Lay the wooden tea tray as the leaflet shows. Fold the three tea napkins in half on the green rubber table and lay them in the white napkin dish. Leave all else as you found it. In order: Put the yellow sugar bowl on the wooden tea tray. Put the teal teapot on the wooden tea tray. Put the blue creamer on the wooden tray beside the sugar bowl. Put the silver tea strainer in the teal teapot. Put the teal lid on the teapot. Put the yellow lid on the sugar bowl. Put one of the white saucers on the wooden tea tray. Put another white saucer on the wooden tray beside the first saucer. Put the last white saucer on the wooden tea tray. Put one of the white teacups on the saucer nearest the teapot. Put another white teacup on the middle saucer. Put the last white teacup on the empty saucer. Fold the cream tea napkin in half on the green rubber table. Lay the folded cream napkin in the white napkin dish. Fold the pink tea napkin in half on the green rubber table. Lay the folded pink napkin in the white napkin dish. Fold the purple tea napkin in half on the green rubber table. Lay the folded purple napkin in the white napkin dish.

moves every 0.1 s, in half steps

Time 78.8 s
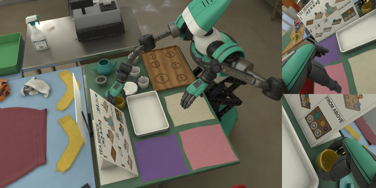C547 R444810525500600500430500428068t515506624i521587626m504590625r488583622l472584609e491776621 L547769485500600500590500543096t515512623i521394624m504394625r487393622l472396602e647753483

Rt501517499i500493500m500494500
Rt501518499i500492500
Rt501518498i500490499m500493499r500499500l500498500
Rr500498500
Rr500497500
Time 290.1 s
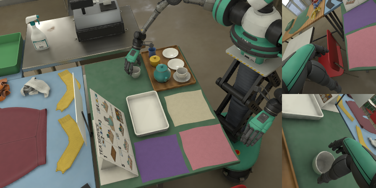C547 R468804590500600500441500419091t515494625i521601626m504600626r487596622l473596607e536695619 L608769429500600500581500558096t515512623i521394624m504394625r487393622l472396602e712703447

hold
hold
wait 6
R500498500 L500502500
Re502500502 L500510500e498504500
Re503500503 L500520500e496510499
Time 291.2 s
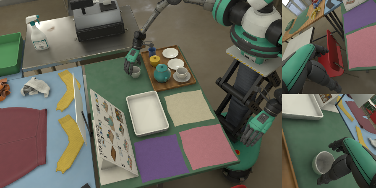C547 R468803590500600500441500419095t515492624i521601626m504601626r487602622l472601604e536695620 L608770429500600500581500558096t515512623i521394624m504394625r487393622l472396602e711703447

Re503502503 L500528500e496514499
Re504500501 L500530500e494512499
R500498498e504502501 L500532500e496516499
Re504504501 L500530500e498522500
R500498498e504502499 L500520500e498516500
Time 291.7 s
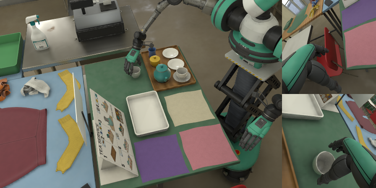C547 R468804590500600500441500419095t515492624i521601626m504601626r487602622l472601604e536696620 L608779429500600500581500558096t515512623i521394624m504394625r487393622l472396602e710708446

R500498500e502500498 L500512500e498502500
Le496492499
L502500502
hold
L500500500
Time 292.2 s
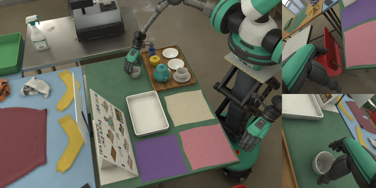C547 R468804590500600500441500419095t515492624i521601626m504601626r487602622l472601604e537696620 L608780429500600500581500558096t515512623i521394624m504394625r487393622l472396602e710707446

hold
hold
R500506500
R500510502
R502512502
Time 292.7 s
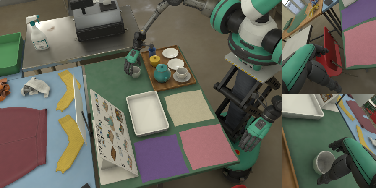C547 R468805590500600500441500419095t515492624i521601626m504601626r487602622l472601604e536697620 L608780429500600500581500558096t515512623i521394624m504394625r487393622l472396602e710707446

R500510502
R500510502
R502512502
R502512500
R500510502
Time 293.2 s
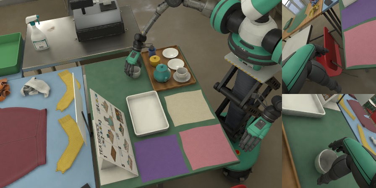C547 R468808591500600500441500419095t515492624i521601626m504601626r487602622l472601604e536699621 L608780429500600500581500558096t515512623i521394624m504394625r487393622l472396602e710707446

R500510502
R502510502500502500500
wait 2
R500500500
hold
Rt500505501i500499500m500497500r500497500l500498501
Rt500510501i500493500m500491500r500491500l500493503
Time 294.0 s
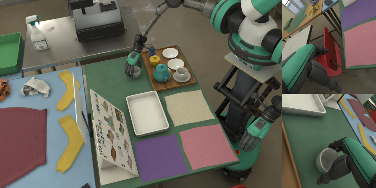C547 R468810591500600500440500420094t515492624i521601626m504601626r487601622l472601604e536701621 L608780429500600500581500558096t515512623i521394624m504394625r487393622l472396602e710707446

Rt500512500i500490499m500489499r500489500l500491504
Rt500510499i500490499m500489499r500489500
Rt500508499i500490499m500488500r500489500l500492502
Rt500504500i500494500m500495500r500496500l500492501
Rt500506500i500494500m500500501r500495500
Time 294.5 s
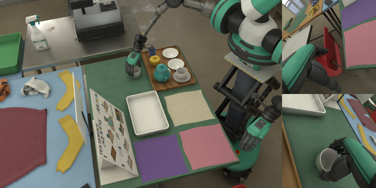C547 R468810591500600500440500420066t515506624i521587625m504587625r488586622l472589609e536701621 L608780429500600500581500558096t515512623i521394624m504394625r487393622l472396602e710707446

Ri500498500m500500499r500496500l500496500
Rt500512500i500496500m500498500
Rt501517499i499492500m500495499
Rt501517499m500494500
Rt501517499i499490500m500493500r500498500l500499500
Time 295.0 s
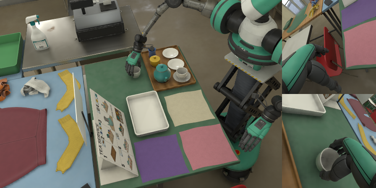C547 R468810591500600500440500420063t515509624i521586625m504588625r487582622l472583609e536701621 L608780429500600500581500558096t515512623i521394624m504394625r487393622l472396602e710707446

hold
Rt500516499r500497499
Ri500490500
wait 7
R500494500
R500486498
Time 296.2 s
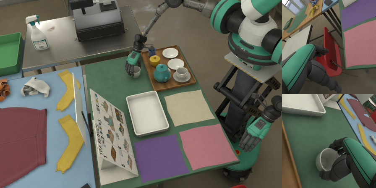C547 R468809591500600500440500420063t515508624i521585625m504587626r487581621l472582609e536700621 L608780429500600500581500558096t515512623i521394624m504394625r487393622l472396602e710707446

R500474498
R502464500
R505452503
R508446507
R518442515
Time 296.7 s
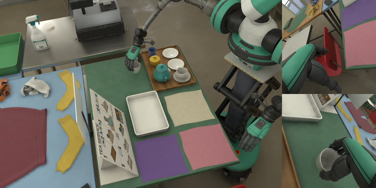C547 R469799592500600500440500420063t515508624i521585625m504587626r487581621l472582609e539692622 L608780429500600500581500558096t515512623i521394624m504394625r487393622l472396602e710707446

R528444525
R535450529
R540456532
R547464535t499517499m501494499r500499500
R553472537
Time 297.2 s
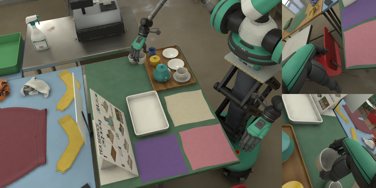C547 R479787600499600500440499420063t515508624i521585625m504587626r487581621l472582609e548679628 L608780429500600500581500558096t515512623i521394624m504394625r487393622l472396602e710707446

R559478536502502498500
R561482536
R565488535500502500500
R567492532500502500500
R568496528
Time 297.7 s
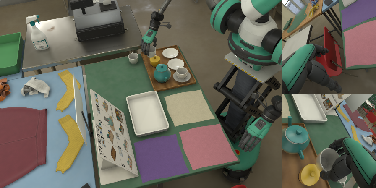C547 R498782610499600500438499421063t514508624i521585626m504587625r487581621l472582609e562671636 L608780429500600500581500558096t515512623i521394624m504394625r487393622l472396602e710707446

R569500526
R571504523
R570506519
R570510511
R568514503t502517499
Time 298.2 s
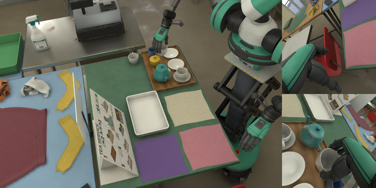C547 R517785615499600500438500421063t514508624i521585626m504587625r487581621l472582609e574668643 L608780429500600500581500558096t515512623i521394624m504394625r487393622l472396602e710707446

R565518496
R563522490
R561528487
R557534488
R544538488
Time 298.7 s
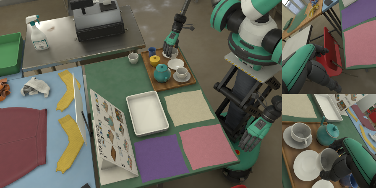C547 R533793613500600500438500421062t515508625i521585626m504587625r487581621l472582609e584672651 L608780429500600500581500558096t515512623i521394624m504394625r487393622l472396602e710707446

R532542489
R522540489
R514534491
R509524494
R505516497
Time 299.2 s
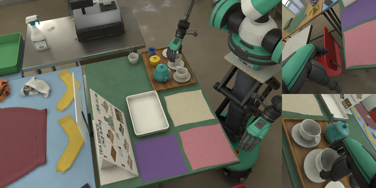C547 R538802610500600500438500421062t515508625i521585626m504587625r487581621l472582609e586683659 L608780429500600500581500558096t515512623i521394624m504394625r487393622l472396602e710707446

hold
hold
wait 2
R500500500
R500502500
R500506500
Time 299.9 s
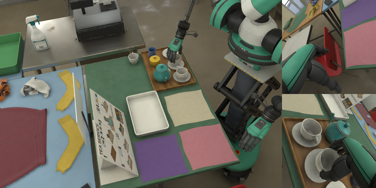C547 R538803610500600500438500421062t515508625i521585626m504586625r487581621l472582609e586685660 L608780429500600500581500558096t515512623i521394624m504394625r487393622l472396602e710707446

R498506502
R498506502
R500506500
R500508500
R500508500
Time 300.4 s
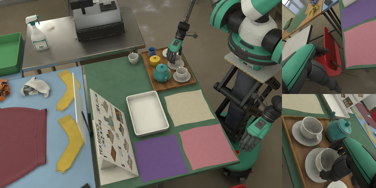C547 R538805610500600500438500421062t515508625i521585626m504586625r487581621l472582609e586687661 L608780429500600500581500558096t515512623i521394624m504394625r487393622l472396602e710707446

R500506500
R500506500
R500508500
R500508500
R500506500
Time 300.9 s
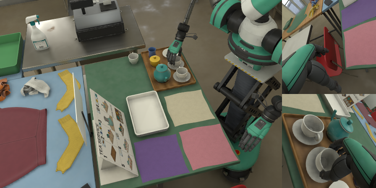C547 R538807610500600500438500421062t515508625i521585626m504586625r487581621l472582609e585689662 L608780429500600500581500558096t515512623i521394624m504394625r487393622l472396602e710707446

R500498500
hold
R500500500
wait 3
Rt501512499i499493499m500496499r501499501
Rt500503500i500498500m500499500r500499500
Rt500499500i500501500m500501500r500501500l500501500
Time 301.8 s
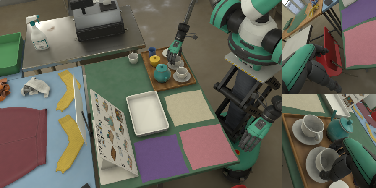C547 R538807610500600500438500421063t515508624i521585625m504586625r488580622l472582609e585689661 L608780429500600500581500558096t515512623i521394624m504394625r487393622l472396602e710707446

Rt500499500i500501500m500501500r500502499l500502500
Rt500499500i500502500m500502500r500503500l500503500
Rt500498500i500503500m500503500r500503500l500503500
Rt500494500i500506500m500506500r500508500l500508499
Rt500489500i500511500m500511500r500516500l500514496
Rt500489500m500510500r500516500l500513496
Ri500507500
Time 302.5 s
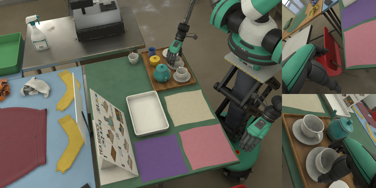C547 R538807610500600500438500421089t515495624i522598625m504599625r487599622l472599605e586689662 L608780429500600500581500558096t515512623i521394624m504394625r487393622l472396602e710707446

hold
hold
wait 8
R500482500
R497462503
R484452512
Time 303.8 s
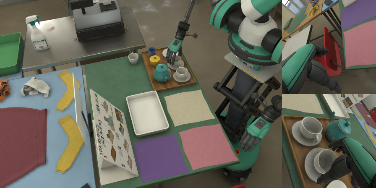C547 R538803611500600500438500421092t515493624i522600625m504600625r487601622l472599605e586685660 L608780429500600500581500558096t515512623i521394624m504394625r487393622l472396602e710707446

R467450519
R449460530500498500500
R435472539500496500500
R429478540500496498500
R427482539
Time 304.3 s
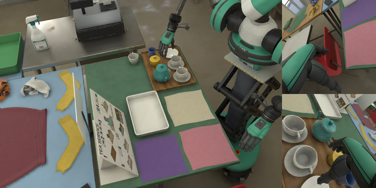C547 R524793619500600500440501420092t515493624i522600625m504600625r487601621l472599605e576673648 L608780429500600500581500558096t515512623i521394624m504394625r487393622l472396602e710707446

R422488529500498500500
R420494520
R417498514
R415500513
R415500513
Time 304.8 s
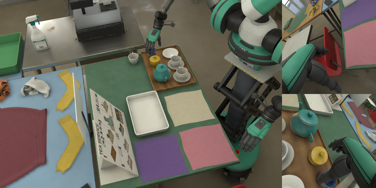C547 R501791625501600500441501419092t515493624i522600625m504600625r487601621l472599605e563677643 L608780429500600500581500558096t515512623i521394624m504394625r487393622l472396602e710707446

R417500512
R416500510
R416504510
R418512508
R419518504
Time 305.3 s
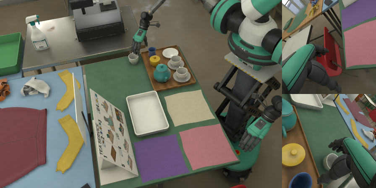C547 R478793627501600500441501419092t515493624i522600625m504600625r487601621l472599605e551690640 L608780429500600500581500558096t515512623i521394624m504394625r487393622l472396602e710707446

R427526502
R439534503
R464540504
R488538503
R498522500
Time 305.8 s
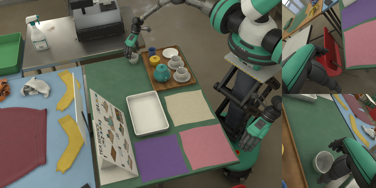C547 R465802628501600500441501419092t515493624i522600625m504600625r487601621l472599605e543706637 L607780429500600500581500558096t515512623i521394624m504394625r487393622l472396602e710707446

hold
hold
hold
R500502500
R500506500
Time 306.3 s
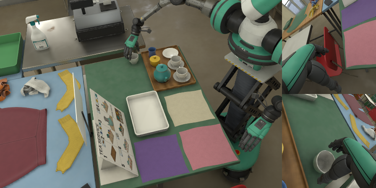C547 R465803628501600500441500419092t515493624i522600625m504600625r487601621l472599605e543707637 L608780429500600500581500558096t515512623i521394624m504394625r487393622l472396602e710707446

R500508498
R500510498
R500510498
R500512500500502502500
R500510500
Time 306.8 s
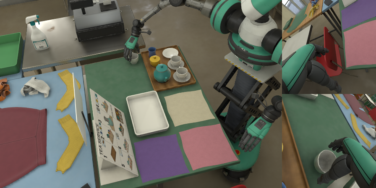C547 R465806627500600500441500420092t515493624i522600625m504600625r487601621l472599605e542709636 L608780429500600500581500558096t515512623i521394624m504394625r487393622l472396602e710707446

R500510500
R500510500
R500512500
R498510500
R500510498
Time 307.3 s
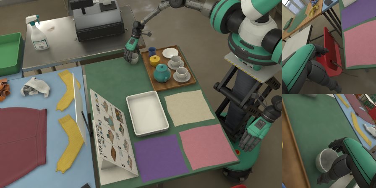C547 R465809627500600500440500420092t515493624i522600625m504600625r487601621l472599605e542711636 L608780429500600500581500558096t515512623i521394624m504394625r487393622l472396602e710707446

hold
R500502500
hold
hold
Rt500502500i499498500m500498500r500497500l500498501
Rt500508500i499492500m500492500r500492500l500493503
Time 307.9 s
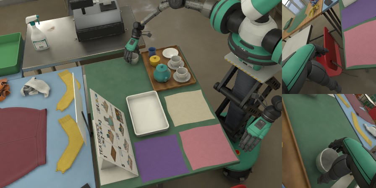C547 R465810627500600500440500420091t515494625i521600626m504600625r487600621l472598605e542712636 L608780429500600500581500558096t515512623i521394624m504394625r487393622l472396602e710707446

Rt500511500i500488500m500488500r500488500l500489504
Rt500511500i500489500m500488500r500488500l500489503
Rt500510500i500489500m500488500r500489500l500492501
Rt500502500i500499500m500499500r500495500l500498500
Rt500505500i500499500m500501500
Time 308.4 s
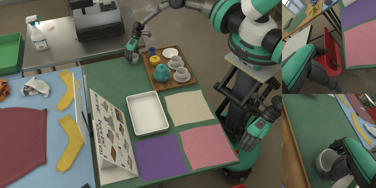C547 R465810627500600500440500420065t515506625i521586626m504586625r487584621l472585609e542712636 L608780429500600500581500558096t515512623i521394624m504394625r487393622l472396602e710707446

Rt500511500i500497500m500500499
Rt500514500i500494500m500497500
Ri500493500
Rt501514499i500489500m500493500r500497500l500496500
hold
Rr500497500
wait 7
R500492500
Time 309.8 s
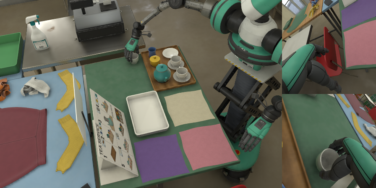C547 R465810627500600500440500420062t515509625i522585626m504587626r487581622l472582609e542712636 L608780429500600500581500558096t515512623i521394624m504394625r487393622l472396602e710707446

R500484500
R500474498
R502466498
R504456499
R508450500
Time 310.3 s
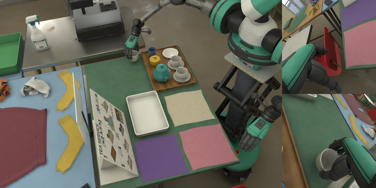C547 R465804627500600500440500420062t515509625i522585626m504587626r487581622l472582609e544706637 L608780429500600500581500558096t515512623i521394624m504394625r487393622l472396602e710707446

R521446504e518444506
R535444509
R546448512
R554454513
R560466513500498498500
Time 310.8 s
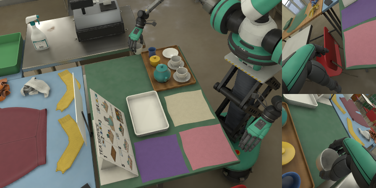C547 R475789630499600500440500420062t515509625i522585626m504587626r487581622l472582609e551689640 L608780429500600500581500558096t515512623i521394624m504394625r487393622l472396602e710707446

R563478515500496498500
R565486514500496498500
R569490516500496498500
R569494514500496500500
R569496514500496500500
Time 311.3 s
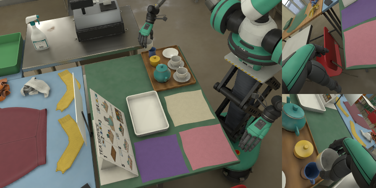C547 R491785634499600500442500418062t515509625i522585626m504587626r487581622l472582609e562679644 L608780429500600500581500558096t515512623i521394624m504394625r487393622l472396602e710707446

R570496513
R570500513500498498500
R569502514
R568504512t499515499i499491499m501494499
R568510512
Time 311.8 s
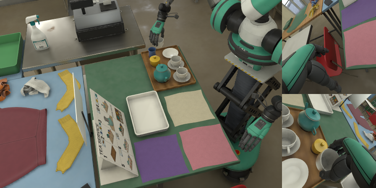C547 R512786638499600500444500417062t515509625i521585626m504586626r487581622l472582609e573673646 L608780429500600500581500558096t515512623i521394624m504394625r487393622l472396602e710707446

R566518512
R562528511
R557538508
R543542507
R528540504
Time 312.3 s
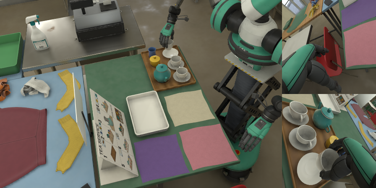C547 R528794640500600500444500417062t515509625i521585625m504586625r487581622l472582609e578675651 L608780429500600500581500558096t515512623i521394624m504394625r487393622l472396602e710707446

R517538502
R511534502
R504524501
R502514502
R502506500
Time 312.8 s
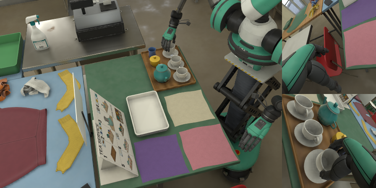C547 R531803641500600500444500417062t515509625i521585625m504586625r487581622l472582609e577680654 L608780429500600500581500558096t515512623i521394624m504394625r487393622l472396602e710707446

R502502500t501515499i499491500
hold
R500498500
hold
hold
R500500500
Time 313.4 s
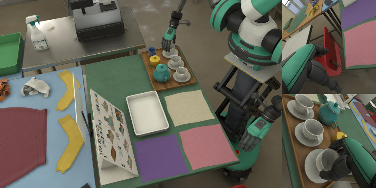C547 R531803641500600500444500417062t515509625i521585626m504586625r487581622l472582609e577681654 L608780429500600500581500558096t515512623i521394624m504394625r487393622l472396602e710707446

R500504502
R500506502
R500506502
R500508502
R500508500
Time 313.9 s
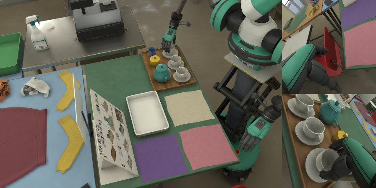C547 R531805641500600500444500417062t515509625i521585626m504586625r487581622l472582609e577682655 L608780429500600500581500558096t515512623i521394624m504394625r487393622l472396602e710707446

R500506500
R500506500
R500506500
R502506500
R502508500
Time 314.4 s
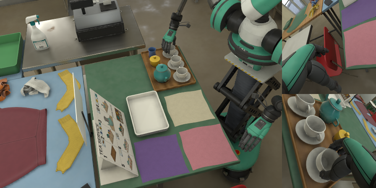C547 R531807641500600500444500417062t515509625i521585626m504586625r487581622l472582609e576684656 L608780429500600500581500558096t515512623i521394624m504394625r487393622l472396602e710707446

R500508500
R500498500
hold
hold
hold
hold
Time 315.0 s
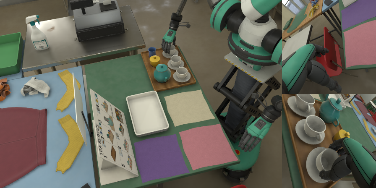C547 R531807641500600500444500417062t515509625i521585626m504586625r487581622l472582609e576684656 L608780429500600500581500558096t515512623i521394624m504394625r487393622l472396602e710707446

hold
Rt500511500i499493500m500496500
Rt500504500i500498500m500499500
Rt500499500i500501500m500501500r500501500
Rt500499500i500501500m500501500r500502500l500502500
Rt500498500i500502500m500502500r500503500l500503500
Rt500498500i500502500m500503500r500503500l500503500
Rt500494500i500506500m500506500r500507500l500507499
Rt500489500i500511500m500510500r500516500l500514496
Rt500489500i500511500m500510500r500516500l500513496
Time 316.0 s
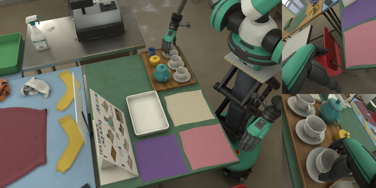C547 R531807641500600500444500417082t515498625i521596626m504596626r487594622l472595607e576684656 L608780429500600500581500558096t515512623i521394624m504394625r487393622l472396602e710707446

hold
Rl500503498
hold
hold
hold
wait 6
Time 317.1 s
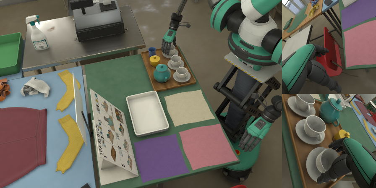C547 R531807641500600500444500417092t515494625i521600626m504600625r487601622l472597606e576684656 L608780429500600500581500558096t515512623i521394624m504394625r487393622l472396602e710707446

R500494500 L500494500
R500480500e496480499 L500478500e500476500
R500464500e494464499 L500462500e500458500
R500456500e494456501 L502456500e500454500
R502462500e494460501 L500464502e500460498
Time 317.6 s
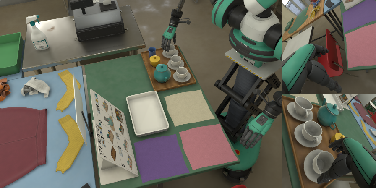C547 R531799641500600500444500417092t515494625i521600626m504600625r487601622l472597606e576677655 L608772429500600500581500558096t515512623i521394624m504394625r487393622l472396602e710700447

R500472500e494470501 L500472500e498468498
Re494486499 Le498486498
hold
R500500500
hold
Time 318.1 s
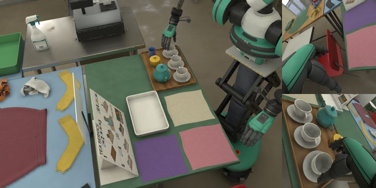C547 R531797641500600500444500417092t515494625i521600626m504600625r487601622l472597606e574673655 L608770429500600500581500558096t515512623i521394624m504394625r487393622l472396602e710696446

hold
hold
Re519506512
Re536514523
Re543518527
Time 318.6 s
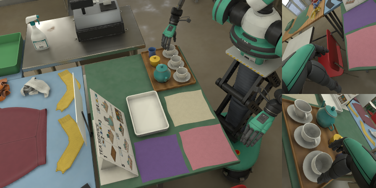C547 R531797641500600500444500417092t515494625i521600626m504600625r487601622l472597606e578674658 L608770429500600500581500558096t515512623i521394624m504394625r487393622l472396602e710696446

Re542520525
Re542520523
Re539522520
Re537524518
Re539526518
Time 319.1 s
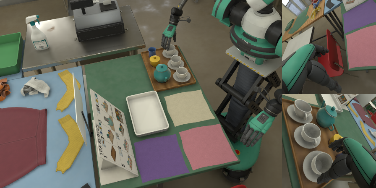C547 R531797641500600500444500417092t515494625i521600626m504600625r487601622l472597606e589680664 L608769429500600500581500558096t515512623i521394624m504394625r487393622l472396602e710696446

Re538528516
Re540530516
Re540534514
Re538534512
Re541540511
